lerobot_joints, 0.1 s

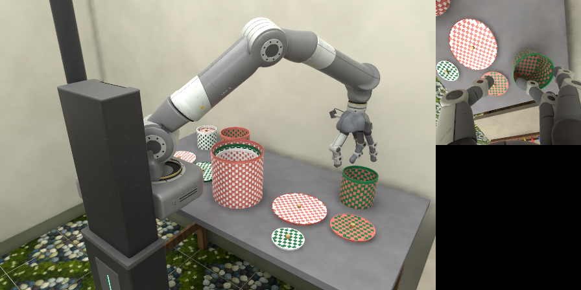R joints 49 44 24 76 -41 78 -22, 590 -365 192, -4 2 -100, 92 -40 -5, 46, tips 0 -42 176, 30 97 175, 0 26 178, -30 97 175. Torso joints 773. Base. Camera -487 -698 718, 69 60 -41, 64 -77 -3
{"j1.pos": 49.3, "j2.pos": 44.5, "j3.pos": 24.2, "j4.pos": 75.7, "j5.pos": -40.7, "j6.pos": 78.3, "j7.pos": -21.7, "grip.pos": 30, "thumb_x.pos": 0.0, "thumb_y.pos": -42.5, "thumb_z.pos": 175.6, "index_x.pos": 30.3, "index_y.pos": 97.0, "index_z.pos": 175.2, "middle_x.pos": 0.0, "middle_y.pos": 26.5, "middle_z.pos": 178.1, "ring_x.pos": -30.3, "ring_y.pos": 97.1, "ring_z.pos": 175.3, "t1.pos": 773.1, "forward.pos": 0.0, "left.pos": 0.0, "turn_left.pos": 0.0}

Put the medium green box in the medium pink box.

{"j1.pos": 49.2, "j2.pos": 46.4, "j3.pos": 23.8, "j4.pos": 75.0, "j5.pos": -40.6, "j6.pos": 76.3, "j7.pos": -20.6, "grip.pos": 30, "thumb_x.pos": 0.0, "thumb_y.pos": -42.4, "thumb_z.pos": 176.4, "index_x.pos": 30.3, "index_y.pos": 97.2, "index_z.pos": 175.1, "middle_x.pos": 0.0, "middle_y.pos": 26.2, "middle_z.pos": 178.0, "ring_x.pos": -30.3, "ring_y.pos": 97.3, "ring_z.pos": 175.7, "t1.pos": 772.9, "forward.pos": 0.0, "left.pos": 0.0, "turn_left.pos": 0.0}
